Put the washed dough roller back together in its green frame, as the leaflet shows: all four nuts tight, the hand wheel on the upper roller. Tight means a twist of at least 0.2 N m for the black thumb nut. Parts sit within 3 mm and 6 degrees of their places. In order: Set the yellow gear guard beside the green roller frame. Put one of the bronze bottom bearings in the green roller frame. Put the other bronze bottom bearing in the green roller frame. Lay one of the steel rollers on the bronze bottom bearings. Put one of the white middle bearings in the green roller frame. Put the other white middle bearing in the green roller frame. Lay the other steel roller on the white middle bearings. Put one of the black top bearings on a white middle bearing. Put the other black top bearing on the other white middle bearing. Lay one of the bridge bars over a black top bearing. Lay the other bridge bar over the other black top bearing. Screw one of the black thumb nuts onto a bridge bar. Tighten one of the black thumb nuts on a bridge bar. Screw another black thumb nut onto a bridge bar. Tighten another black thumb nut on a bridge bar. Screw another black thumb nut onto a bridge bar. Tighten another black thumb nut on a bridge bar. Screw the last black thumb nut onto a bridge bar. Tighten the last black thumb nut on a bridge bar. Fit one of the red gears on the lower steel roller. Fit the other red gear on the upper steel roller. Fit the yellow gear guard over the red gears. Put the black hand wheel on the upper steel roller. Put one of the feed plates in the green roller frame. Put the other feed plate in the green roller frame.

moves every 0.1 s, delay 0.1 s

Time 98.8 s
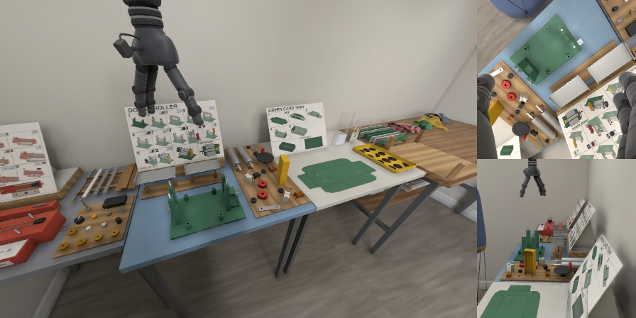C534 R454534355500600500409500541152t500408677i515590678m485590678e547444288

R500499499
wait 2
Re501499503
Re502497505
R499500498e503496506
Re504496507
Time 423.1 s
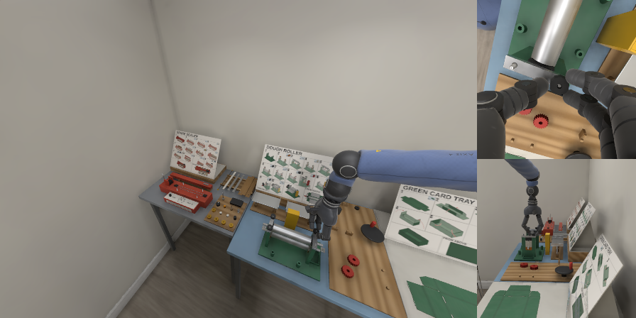C534 R587663351500600500508500600021t500478676i515522678m485520678e666537290

Ri500504500m500505500
hold
Rt500499501
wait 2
R499489499
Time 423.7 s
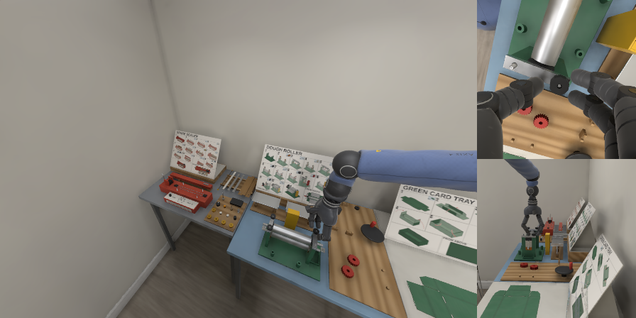C534 R587663351500600500508500600032t500472677i515527678m485527678e666537290

R499478500
R509475506500494500500
R522481514500486500500
R532494521500481500500e506494490
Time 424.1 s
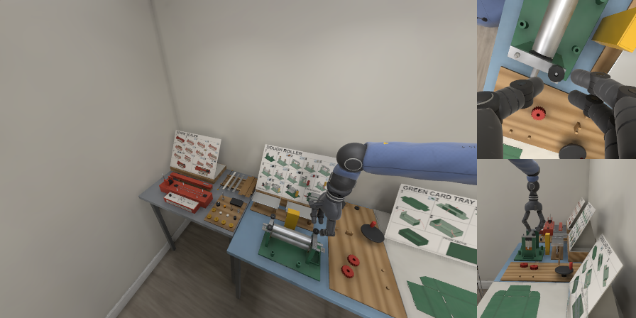C534 R592655354500600500498500600032t500472677i515527678m485527678e668533287

R539505525500478500500e504497493
R541510527500476499500
R540511526501475499500
R540511525501475499500
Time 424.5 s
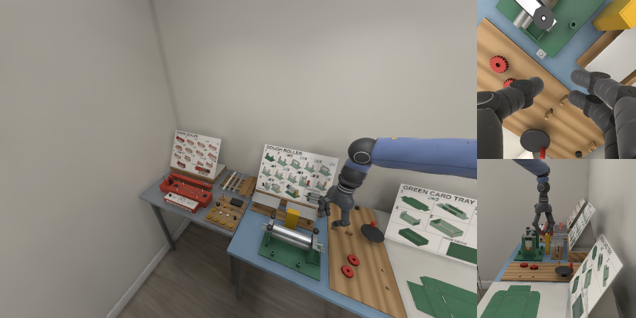C534 R607658364500600499468501595032t500472677i515527678m485527678e668532285

R541511525501476499500e499502502
R540511526501476499500
R541510527501475499500
R541511526501475500500
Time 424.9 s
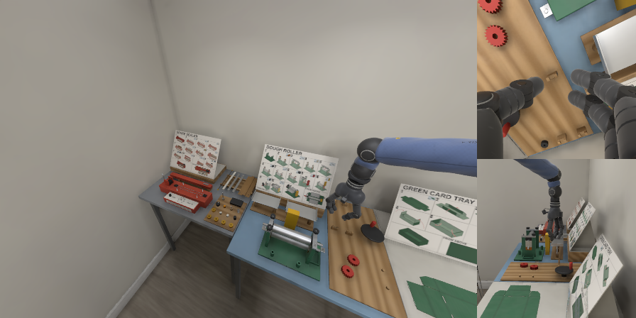C534 R625663375500600499436500577032t500472677i515527678m485527678e668532286

R541511526501476499500e493504511
R540511525501476499500e490504515
R540510526501475499500e493514513
R541511526501475499500e494522513
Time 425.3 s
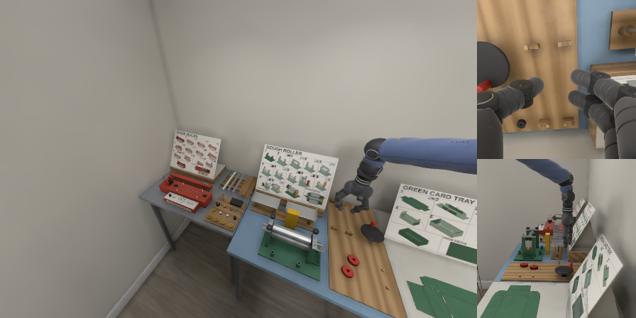C534 R643669387500600499413500548032t500472677i515527678m485527678e665534290

R541511526501476499500e491522516
R540511526501476499500e488523519
R540511526501475499500e485526522
R540511526501475499500e482527524
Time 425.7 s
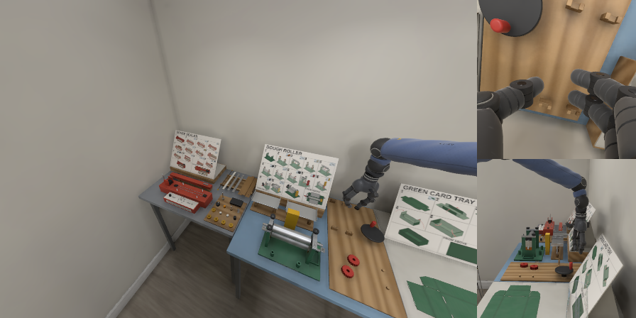C534 R661674398499600499401499514032t500472677i515527678m485527678e661542296

R540511525501476498500e477530528
R538512524501477498500e472535531
R536513523501478499500
R525517516501484499500
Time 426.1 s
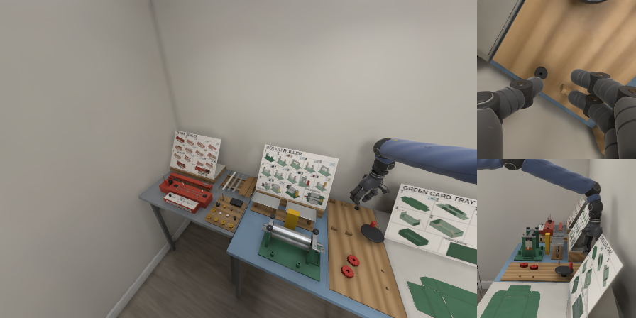C534 R679679409499600499402499478032t500472677i515527678m485527678e652553307

R512516510501491498500e474535521
R502511502e485528511
R499504498
R498499498
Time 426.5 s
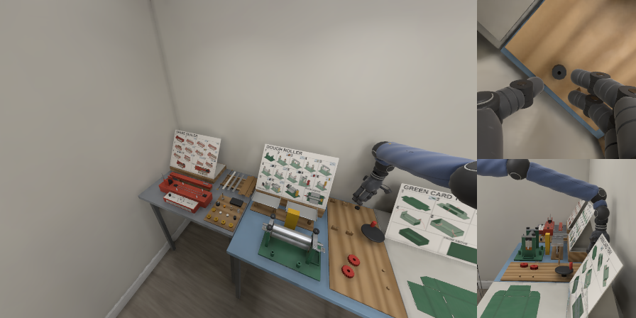C534 R685685413500600500406500466032t500472677i515527678m485527678e643564314

hold
R497499499
R497506499500501500500
R496515498500502500500
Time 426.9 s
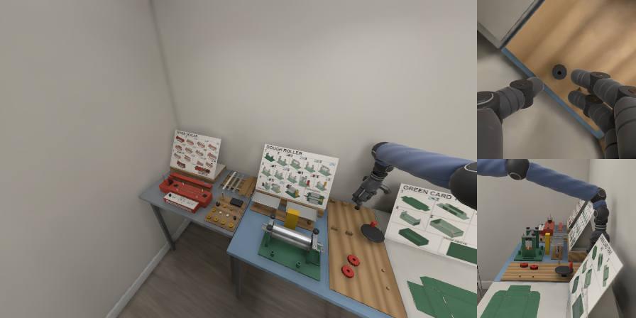C534 R685687413500600500406500467032t500472677i515527678m485527678e643565315

R496521498
R497523498
R497519498
R498513497
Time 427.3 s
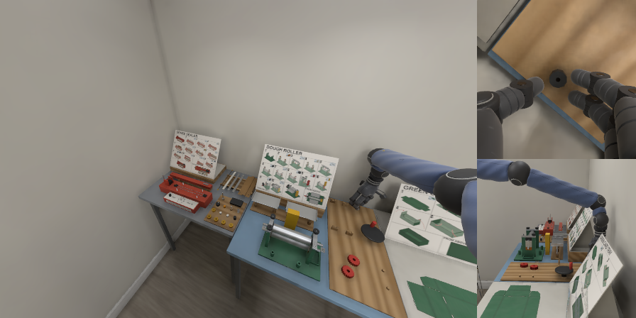C534 R684696413500600500405500468032t500472677i515527678m485527678e639573317

R498506497
hold
R498498498
hold
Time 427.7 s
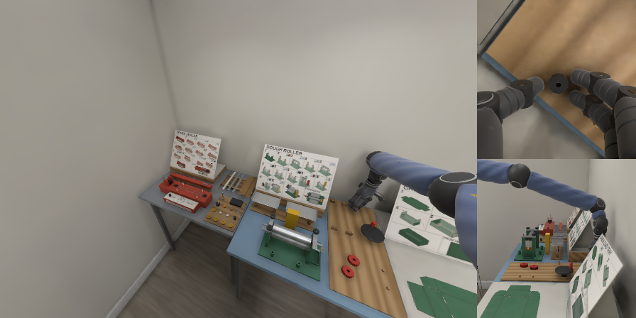C534 R684698413500600500405500468032t500472677i515527678m485527678e639574317

hold
hold
R498498497
R497498496
hold
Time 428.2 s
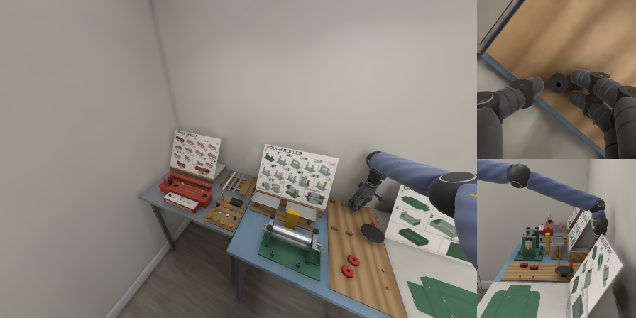C534 R684698413500600500405500468032t500472677i515527678m485527678e640574316

hold
hold
Rt500506499i500496500m500495500
hold
Rt500505500i500496501m500495500
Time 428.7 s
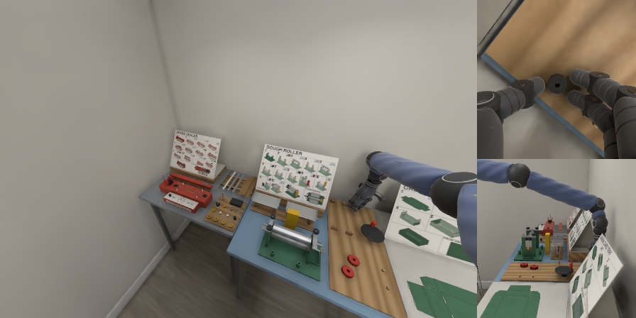C534 R684698413500600500405500468027t500475677i515525678m485524678e640574316

Rt500504500i500496500m500495500
Rt500504500i500496500m500495500
Rt500505500i500495500m500495500
Rt500499500i500500501m500495500
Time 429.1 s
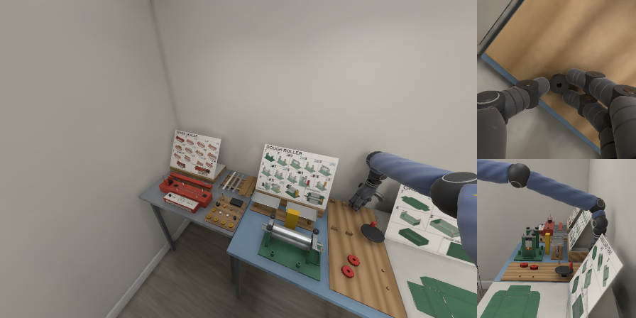C534 R684698413500600500405500468017t500480677i515521678m485519678e640574316

Rt500499500i500501500m500499500
R498498497t500505498i500496498m500498499
Rt500510497i500493498m500496498
Rt500506498i500496499m500498499
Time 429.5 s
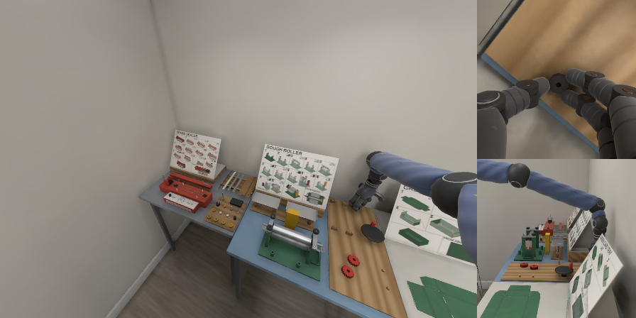C534 R684698413500600500405500468015t500481676i515521678m485516678e640574316

Rt500505498i500494498m500497499
Rt500506498i500492497
Rm500497499
Rt500507498m500497499
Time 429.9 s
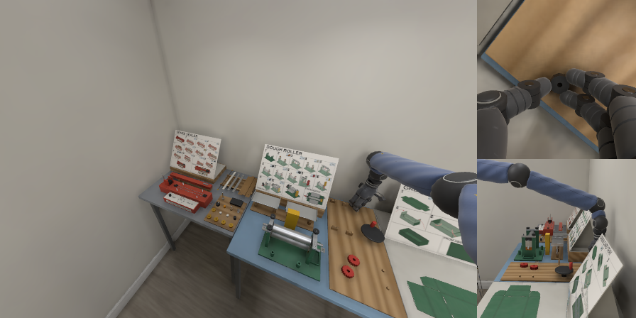C534 R684698413500600500405500468014t500482676i515521678m485515677e640574316

hold
R498495498i500491497
R498487498t500507497
R498479497
